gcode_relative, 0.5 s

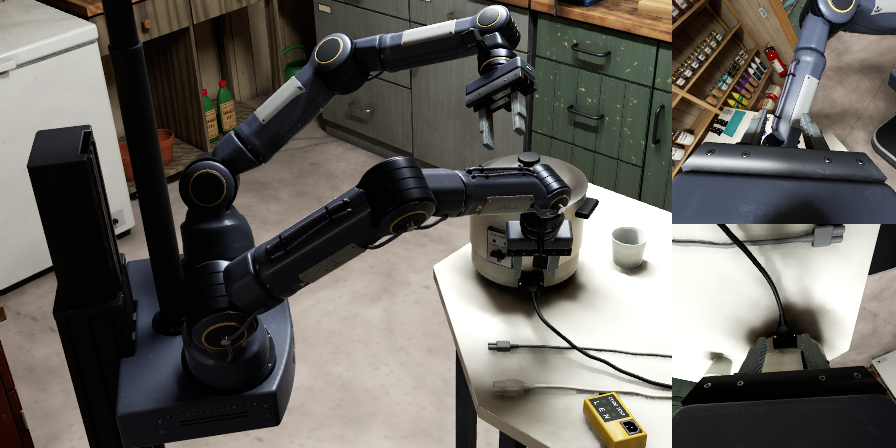R 627 -56 101, 8 33 -94, -97 23 0, 50. L 547 -102 409, -20 -87 -44, -70 44 -56, 48. Base. Camera 121 -1418 1093, 9 85 -52, 99 -15 -7

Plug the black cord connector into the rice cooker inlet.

T1 G91 G1 X-2.9 Y-13.9 Z39.7
